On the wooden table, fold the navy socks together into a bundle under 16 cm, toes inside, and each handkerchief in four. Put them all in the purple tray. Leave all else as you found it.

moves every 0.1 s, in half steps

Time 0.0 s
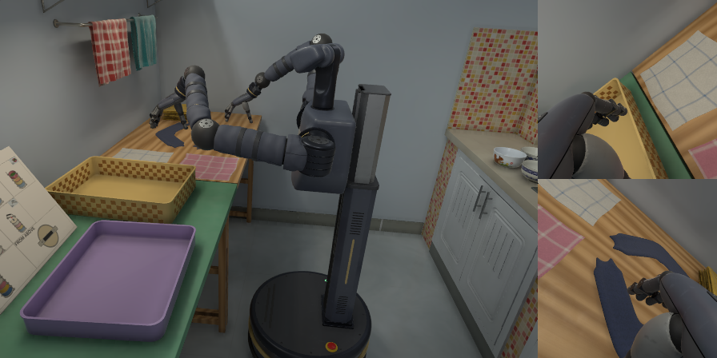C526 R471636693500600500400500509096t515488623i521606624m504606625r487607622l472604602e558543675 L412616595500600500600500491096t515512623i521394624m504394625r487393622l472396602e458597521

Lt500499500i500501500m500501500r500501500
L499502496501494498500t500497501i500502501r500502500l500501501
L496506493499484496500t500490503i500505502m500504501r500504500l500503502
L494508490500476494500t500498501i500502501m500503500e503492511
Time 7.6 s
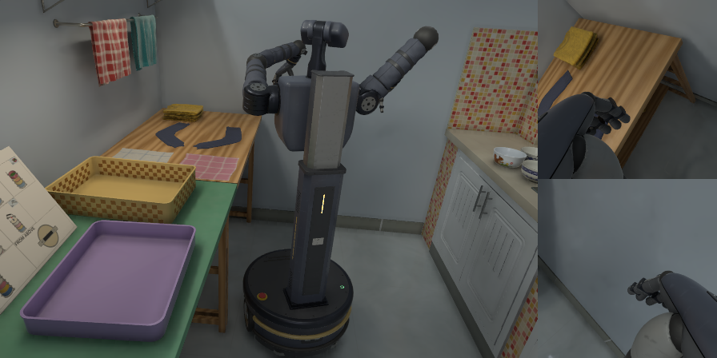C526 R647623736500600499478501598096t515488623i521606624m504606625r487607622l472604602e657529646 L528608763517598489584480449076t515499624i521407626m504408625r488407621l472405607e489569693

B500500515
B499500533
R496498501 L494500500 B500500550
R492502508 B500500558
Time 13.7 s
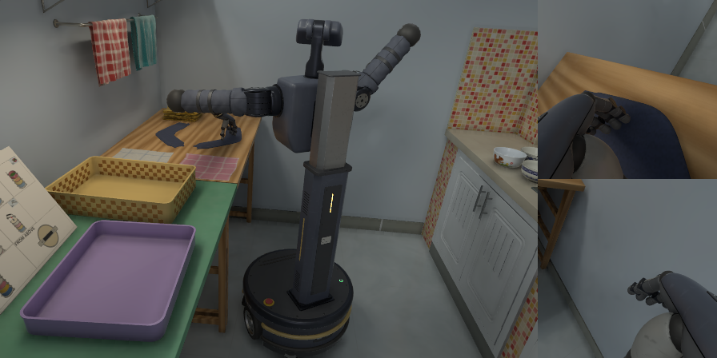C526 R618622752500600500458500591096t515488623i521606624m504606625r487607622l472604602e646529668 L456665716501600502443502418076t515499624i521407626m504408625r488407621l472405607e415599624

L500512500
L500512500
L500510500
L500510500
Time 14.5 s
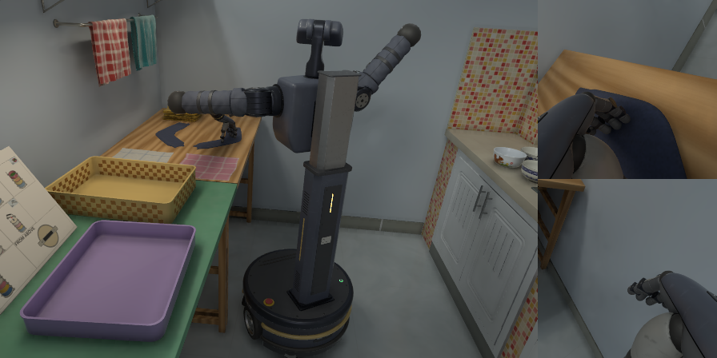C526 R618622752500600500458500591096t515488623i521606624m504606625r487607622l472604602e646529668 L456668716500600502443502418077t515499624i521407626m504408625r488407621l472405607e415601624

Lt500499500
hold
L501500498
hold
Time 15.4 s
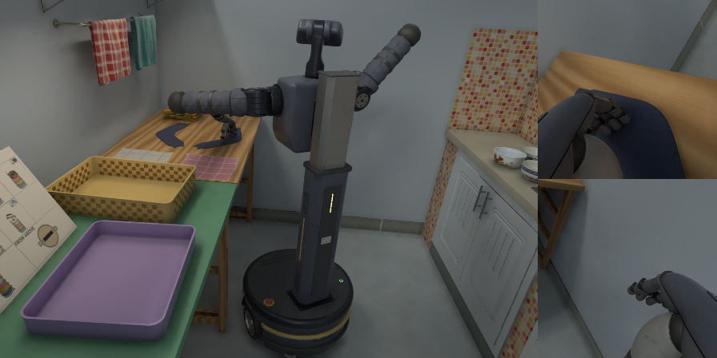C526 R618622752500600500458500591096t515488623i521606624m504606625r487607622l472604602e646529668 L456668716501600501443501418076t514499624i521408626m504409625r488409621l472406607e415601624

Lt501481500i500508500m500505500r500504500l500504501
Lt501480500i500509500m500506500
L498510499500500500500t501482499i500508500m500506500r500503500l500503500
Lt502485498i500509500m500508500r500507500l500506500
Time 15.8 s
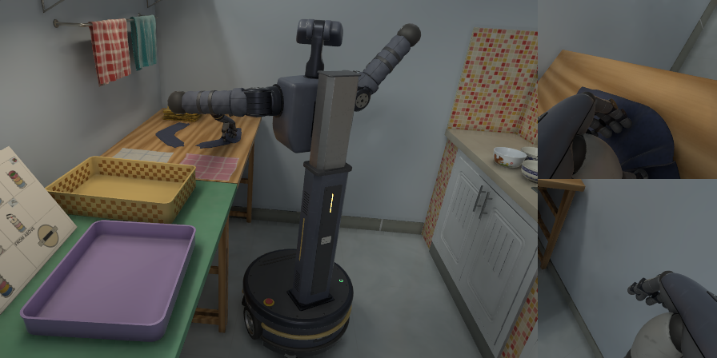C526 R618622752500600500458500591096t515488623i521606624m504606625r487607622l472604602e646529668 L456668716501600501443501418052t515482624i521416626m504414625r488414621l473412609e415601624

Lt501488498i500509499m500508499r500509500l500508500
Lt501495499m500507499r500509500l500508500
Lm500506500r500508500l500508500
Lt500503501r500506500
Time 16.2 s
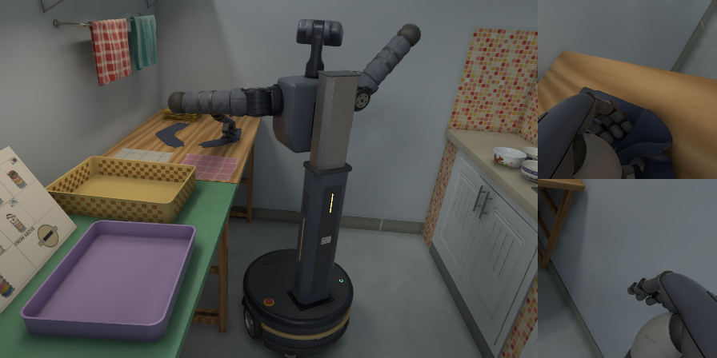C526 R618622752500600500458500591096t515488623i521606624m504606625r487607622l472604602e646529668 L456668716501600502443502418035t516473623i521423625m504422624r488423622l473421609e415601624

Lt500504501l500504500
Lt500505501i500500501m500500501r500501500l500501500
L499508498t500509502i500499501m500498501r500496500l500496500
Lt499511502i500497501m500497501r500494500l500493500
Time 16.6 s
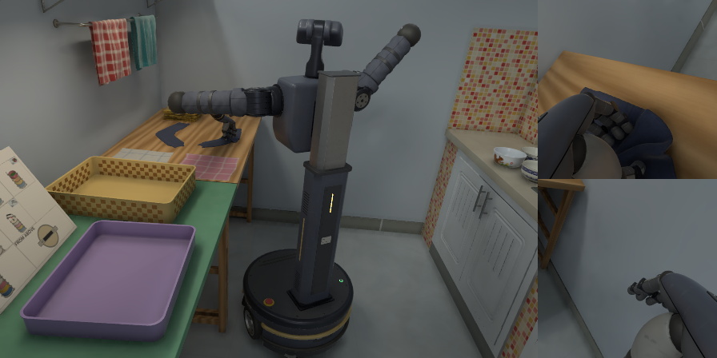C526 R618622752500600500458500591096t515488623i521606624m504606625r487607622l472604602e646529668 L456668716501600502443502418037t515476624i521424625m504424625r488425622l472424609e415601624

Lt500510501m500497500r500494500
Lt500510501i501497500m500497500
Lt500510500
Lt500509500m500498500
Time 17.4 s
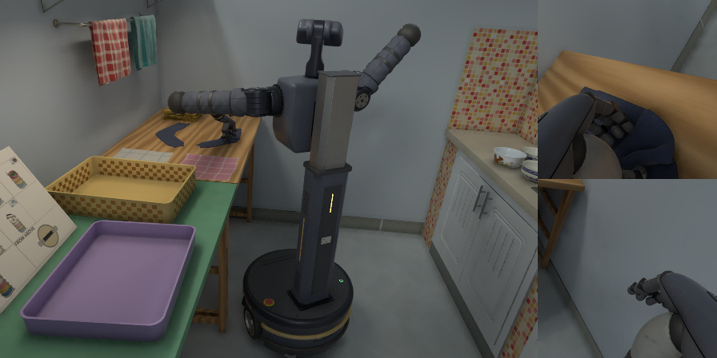C526 R618622752500600500458500591096t515488623i521606624m504606625r487607622l472604602e646529668 L456668716501600501443501418039t515477624i521425625m504423625r488426622l472424609e415601624

Li499508499r500502500l500502500
Lt501487497i500509498m500506499r500504500l500504500
Lt500495499m500505499r500505500l500505500
Lt500500501i500503500m500504500r500505500l500505500
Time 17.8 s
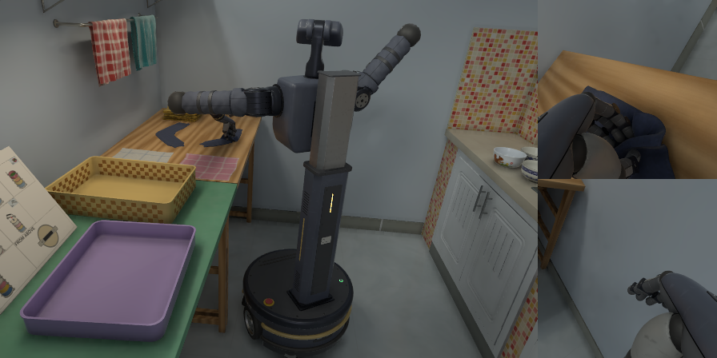C526 R618622752500600500458500591096t515488623i521606624m504606625r487607622l472604602e646529668 L456669716501600502443502418016t516463621i521434624m504429624r488431622l472429609e415601624

Lt500497500i500504500m500504500r500504500l500504500
Lt500496499i500504500
Lt500494498i500506499m500504500r500503500l500503500
Lt500495498i500505499m500503500r500503500l500503500
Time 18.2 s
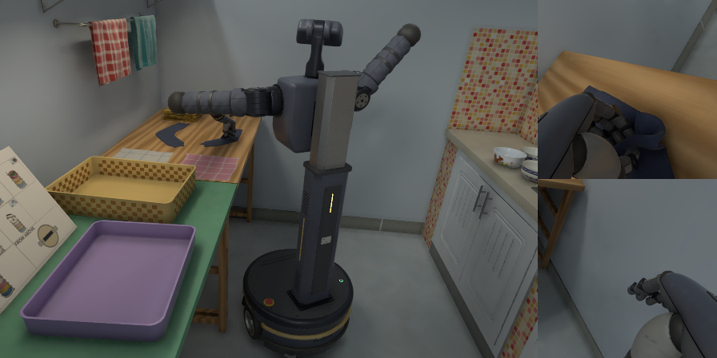C526 R618622752500600500458500591096t515488623i521606624m504606625r487607622l472604602e646529668 L456668716501600502443502418010t516460621i521437624m504433624r488434622l472432609e415601624

Lm500503500
Lt500497500i500504500m500502500r500502500l500502500
Lt500497500m500502500r500502500
Lt501496499l500502500
Lt501495499i500505499m500503500r500503500l500502500
Ll500503500
L499500498t500494499
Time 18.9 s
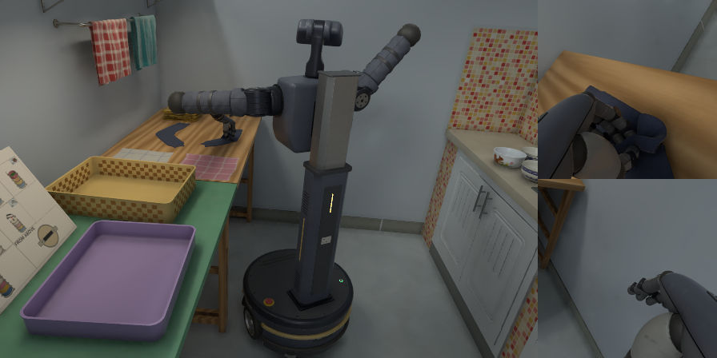C526 R618622752500600500458500591096t515488623i521606624m504606625r487607622l472604602e646529668 L456668716501600502443502418005t516458621i521439624m504437624r488439622l472437609e415601624

L499484498t500494498i500506499m500502500r500502500
L498458499t500493498m500503500l501502500
L500426500i499507498r500502500
L500406500t500492497i499507498m500503499
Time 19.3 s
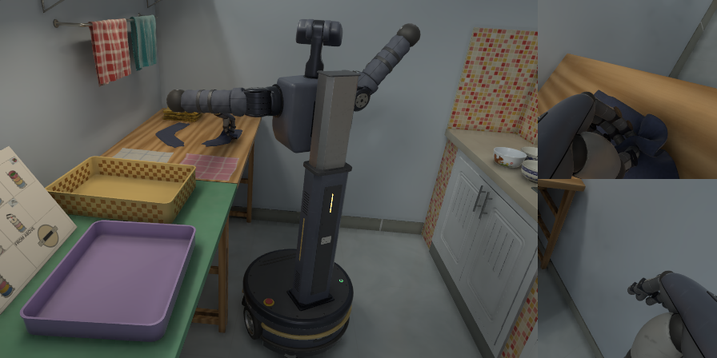C526 R618622752500600500458500591096t515488623i521606624m504606625r487607622l472604602e646529668 L456660716501600501443501418004t516458622i521439625m504439625r488441622l473439609e414598623

L500394500i499508498m500503499r500502500l500502500e495454495
L501390502500498500500e496450499
L503390505500494500500m500503499e500450500
L504394516498490499500i500508497
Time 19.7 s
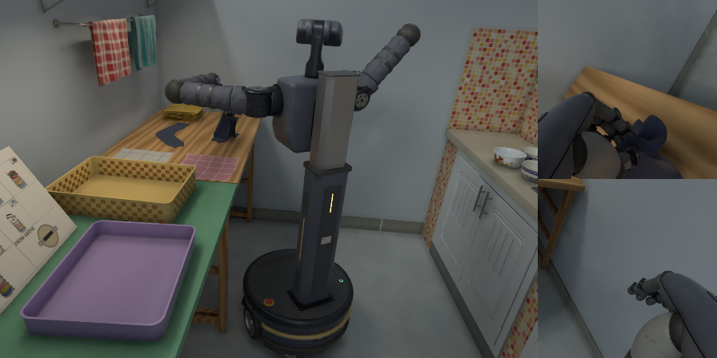C526 R618622752500600500458500591096t515488623i521606624m504606625r487607622l472604602e646529668 L456637716501600502445502417004t516458622i520439625m504439624r488443622l472441609e414588622

L510400534498488501500t501491496m500503499
L518418558498486501500
L524444583500484500500
L528470598500484500500
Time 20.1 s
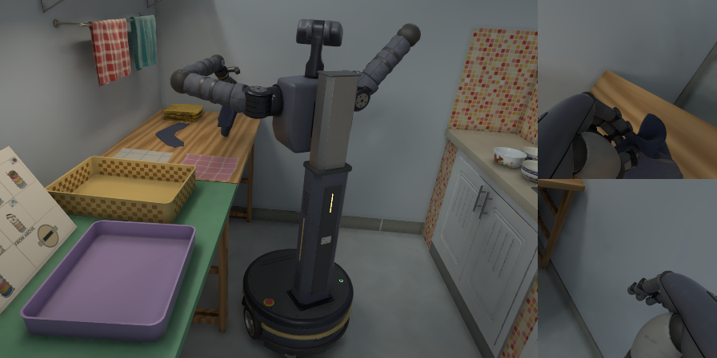C526 R618622752500600500458500591096t515488623i521606624m504606625r487607622l472604602e646529668 L459621725500600500452500412003t516458622i521440625m504440624r488443622l473441609e418581634

L531488605499484502500
L531500605499484502500e561486590
L529506603500486500500e567490586
L526506590502488501500
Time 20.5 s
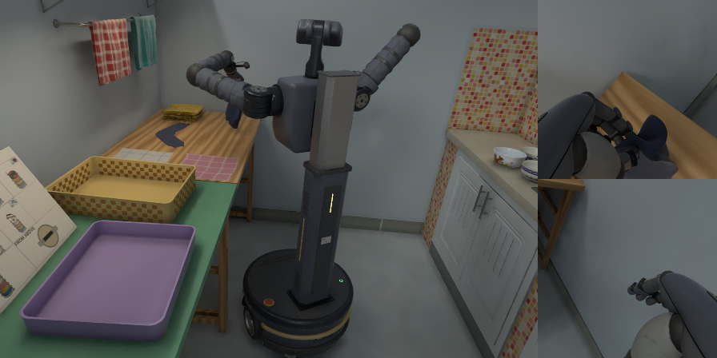C526 R618622752500600500458500591096t515488623i521606624m504606625r487607622l472604602e646528668 L466618750500600499463499407003t516458622i521440625m504440624r488443622l472441609e431578653

L519506569502492501500
L511506544502494501500
L503502519
hold
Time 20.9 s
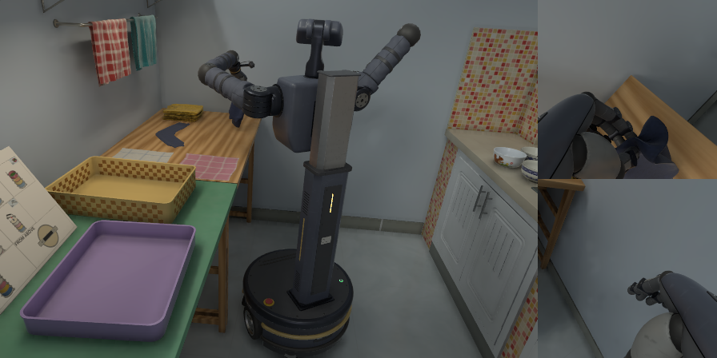C526 R618622753500600500458500591096t515488623i521606624m504606625r487607622l472604602e646528668 L469619760500600499468499405003t516458622i521440625m504440624r488443622l473441609e440578662

hold
hold
hold
hold
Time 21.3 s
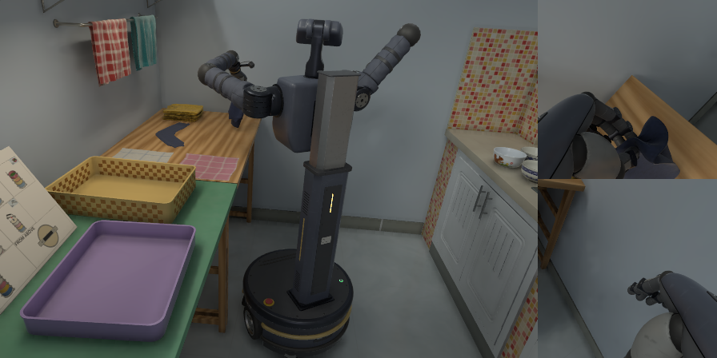C526 R618622752500600500458500591096t515488623i521606624m504606625r487607622l472604602e646528668 L469619760500600500468500405003t516458622i521440625m504440624r488443622l473441609e439578662

L500500500
hold
hold
hold
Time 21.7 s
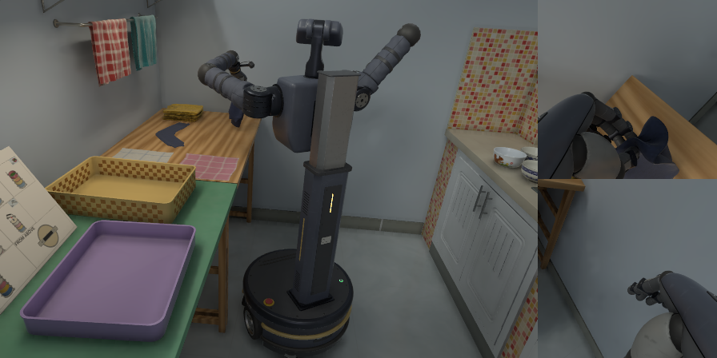C526 R618622752500600500458500591096t515488623i521606624m504606625r487607622l472604602e646528668 L469619760500600500468500405003t516458622i521440625m504440624r488443622l473441609e439578662

hold
hold
hold
hold
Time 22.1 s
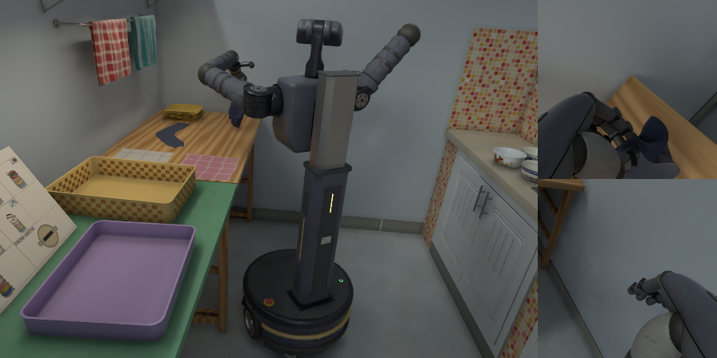C526 R618622752500600500458500591096t515488623i521606624m504606625r487607622l472604602e646528668 L469619760500600500468500405003t516458622i521440625m504440624r488443622l473441609e439578662

hold
hold
hold
L494518484
L488540466
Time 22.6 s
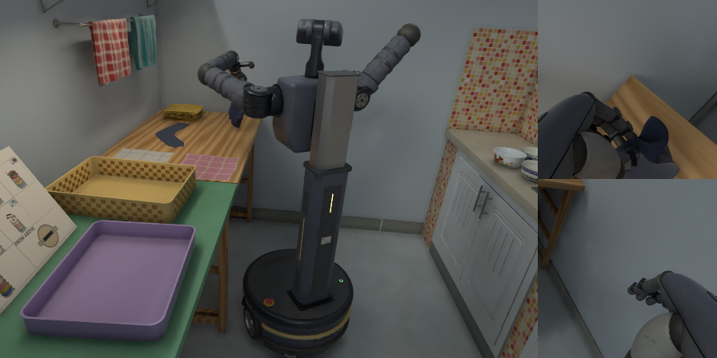C526 R618622753500600500458500591096t515488623i521606624m504606625r487607622l472604602e646528668 L469620759500600500468500405003t516458622i521440625m504440624r488443622l473441609e438579661

L482558450
L480564443
L478568441e453522444
L479568439502500499500
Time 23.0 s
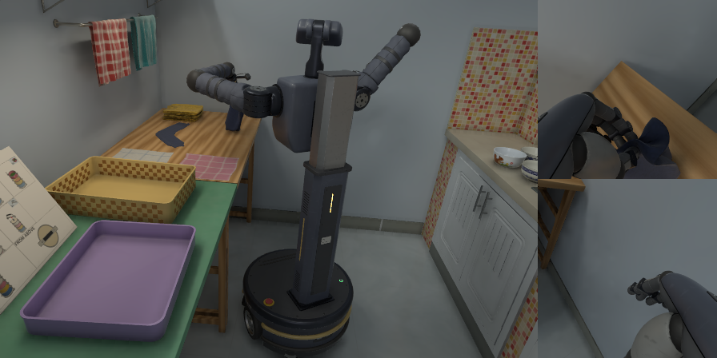C526 R618622752500600500458500591096t515488623i521606624m504606625r487607622l472604602e646529668 L464634748500600500468500405003t516458622i521440625m504440624r488443622l473441609e428584651

L477564436509500498500
L476562432514500495500
L477562430514500493500
L477562430516500494500t501491497
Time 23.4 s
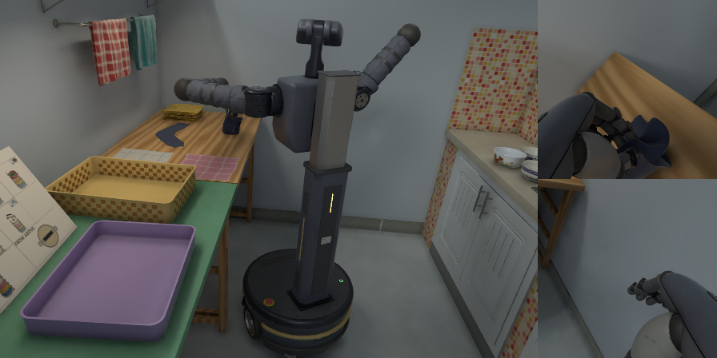C526 R618622752500600500458500591096t515488623i521606624m504606625r487607622l472604602e646529668 L460646736502600507468508406003t516458622i521440625m504440624r488443622l473441609e418591635

L475560429518502494500
L475558429518502494500
L475556427516500494500e481526414
L475552429514500493500e486520418
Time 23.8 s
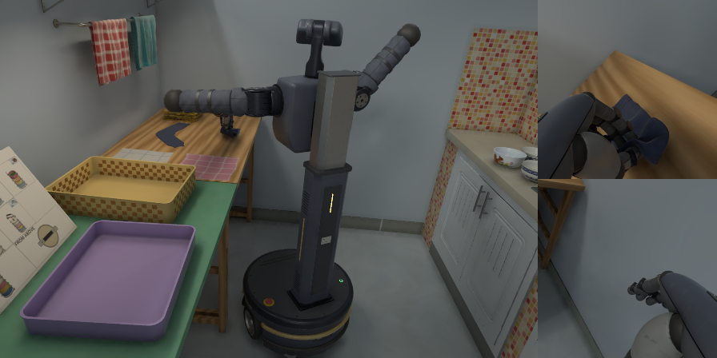C526 R618622752500600500458500591096t515488623i521606624m504606625r487607622l472604602e646529668 L455658721506598520468521408003t516458622i521440625m504440624r488443622l473441609e413598616

L480542441512500495500e492516434
L485532455507500498500e496510451
L491516477502500499500t501498499i500503499m500499500r499496500l500496500e498500477
L498506493t500512502i500494500m500492501r500491500l500491500
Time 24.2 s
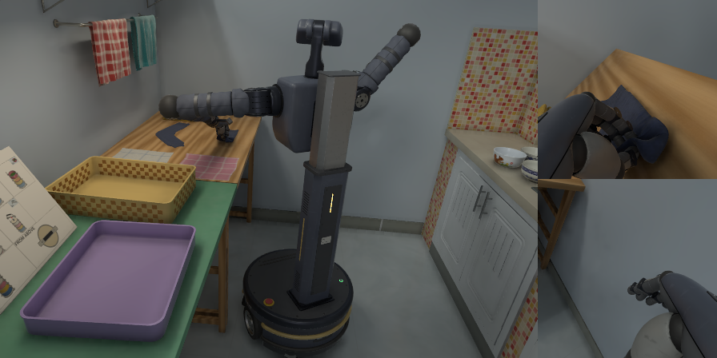C526 R618622752500600500458500591096t515488623i521606624m504606625r487607622l472604602e646529668 L451666710509596528469529410004t516458622i521439625m504439625r488442622l472441609e411601605

Lt499521503i500488501m500488501r500486500l499487500
L500500500500500500500t499522502i500487500m500489500r500490500l500490500
Lt500513501i500492500m500494500r500491500l500491500
Lt500505500
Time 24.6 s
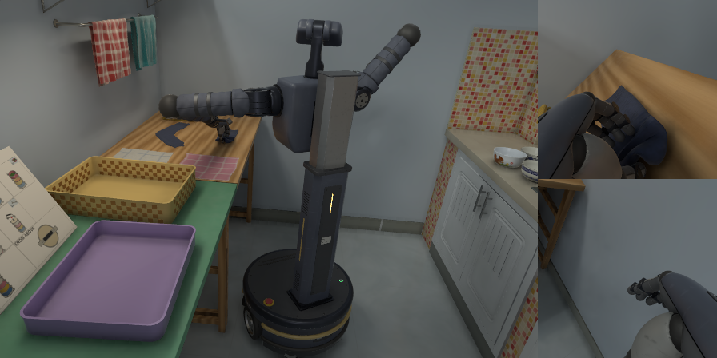C526 R618622752500600500458500591096t515488623i521606624m504606625r487607622l472604602e646529668 L451666710509596528469529410036t515478624i521427625m504427625r488429622l472428609e411600605

Lt500502500r500497500
Lt500502500
hold
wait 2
L499478489
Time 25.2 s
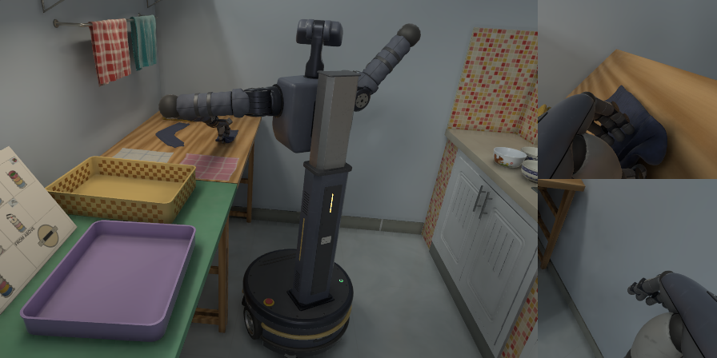C526 R618622752500600500458500591096t515488623i521606624m504606625r487607622l472604602e646529668 L451666710509596528469529410037t515479624i521427625m504427625r488426622l472424610e411600605

L492454481496498501500t500507500i500496500m500495500r500495500l500495500
L469438486489494503500t500514500i500487500m500487500r500487500l500487500
L443438496482488506500t500518500i500482500m500482500r500485500l500483498
L420454512478482507500m500486500r500486500
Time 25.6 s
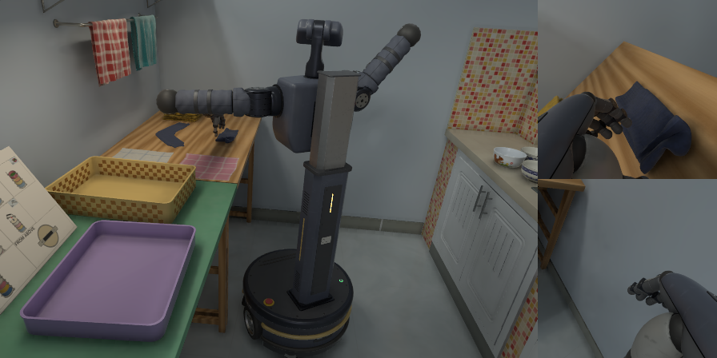C526 R618622752500600500458500591096t515488623i521606624m504606625r487607622l472604602e646529668 L443654707505598519474520405067t515495624i521412625m504412625r488413622l472409609e411594601

L403476524476476506500t500507500
L397490531476474504500i500498500l500497499
L395498531478474505500
L394500528485472502500
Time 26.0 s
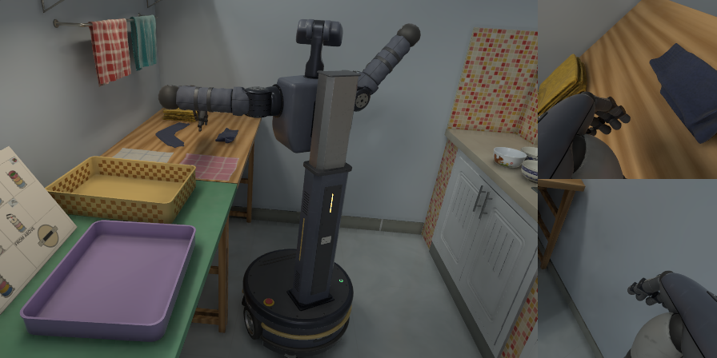C526 R618622752500600500458500591096t515488623i521606624m504606625r487607622l472604602e646529668 L420652713500600503492503400076t515499624i521408625m504408625r488407622l472406608e411592608

L394500526491470502500e504492534
L394500526498470501500e505492530
L394500526501472502500
L394504526501474502500
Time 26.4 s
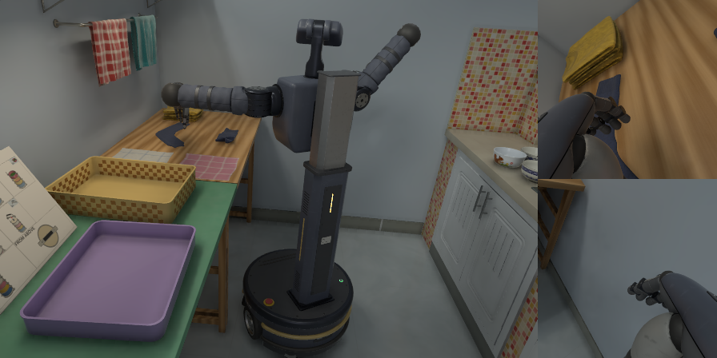C526 R618622752500600500458500591096t515488623i521606624m504606625r487607622l472604602e646528668 L398652718500600500514500401076t515499624i521408625m504408625r488407622l472406607e412591615

L394508526500474500500
L400518526500476500500
L410528522501480502500
L431532517501486502500
